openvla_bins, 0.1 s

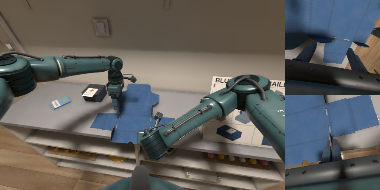R 41 188 498, 5 25 97, 100 6 -7, 2. L -130 42 570, -2 86 51, -9 51 -86, 80. Base. Camera 488, 0 -79 -62

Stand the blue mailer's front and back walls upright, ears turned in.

128 128 128 123 128 128 0 127 130 130 128 128 128 184 128 128 128
